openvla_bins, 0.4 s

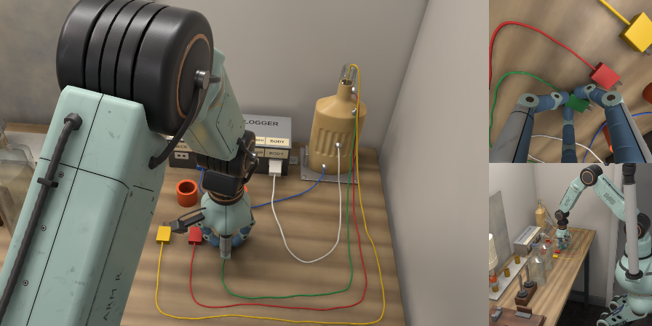R -35 151 925, -3 69 73, -2 -73 69, 15, tips 0 -11 142, 17 5 144, -18 6 145. Base. Camera 776, 3 -71 -71

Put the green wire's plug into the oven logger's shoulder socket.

128 126 126 128 128 128 0 128 128 128 128 128 128 128 128 128 128 128 128
